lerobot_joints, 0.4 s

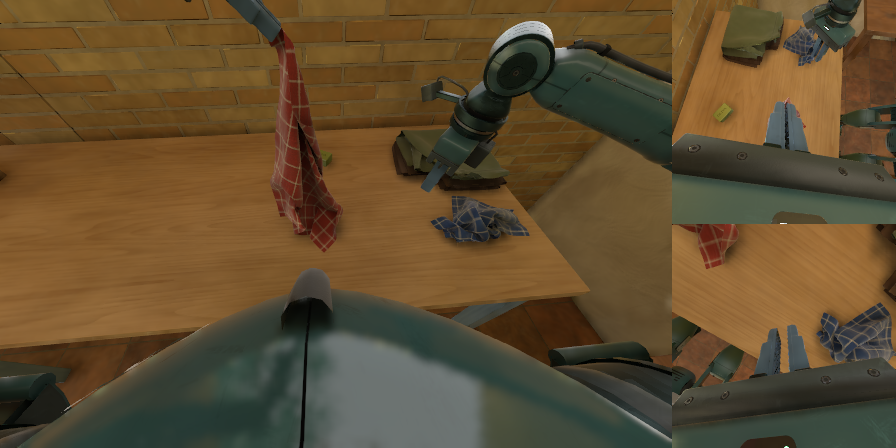R joints 84 59 -72 118 91 -93 13, 420 -220 199, 12 12 -99, 71 -70 0, 11. L joints 104 34 -69 83 119 -80 -37, 496 46 422, 9 -69 -72, -99 3 -15, 2. Torso joints 372. Base. Head -5 52. Camera 104 -7 493, 61 -6 -79, -9 -100 0
{"right_j1.pos": 84.5, "right_j2.pos": 58.9, "right_j3.pos": -72.3, "right_j4.pos": 117.8, "right_j5.pos": 91.1, "right_j6.pos": -93.4, "right_j7.pos": 13.1, "right_grip.pos": 10, "left_j1.pos": 104.3, "left_j2.pos": 33.8, "left_j3.pos": -69.1, "left_j4.pos": 82.8, "left_j5.pos": 119.1, "left_j6.pos": -80.3, "left_j7.pos": -37.4, "left_grip.pos": 2, "t1.pos": 372.4, "forward.pos": 0.0, "left.pos": 0.0, "turn_left.pos": 0.0, "pan.pos": -5.1, "tilt.pos": 52.0}

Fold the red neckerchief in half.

{"right_j1.pos": 84.4, "right_j2.pos": 58.9, "right_j3.pos": -72.4, "right_j4.pos": 117.8, "right_j5.pos": 91.1, "right_j6.pos": -93.3, "right_j7.pos": 13.1, "right_grip.pos": 10, "left_j1.pos": 105.6, "left_j2.pos": 32.5, "left_j3.pos": -64.9, "left_j4.pos": 78.6, "left_j5.pos": 123.4, "left_j6.pos": -79.2, "left_j7.pos": -38.7, "left_grip.pos": 0, "t1.pos": 372.9, "forward.pos": 0.0, "left.pos": 0.0, "turn_left.pos": 0.0, "pan.pos": -5.2, "tilt.pos": 52.0}
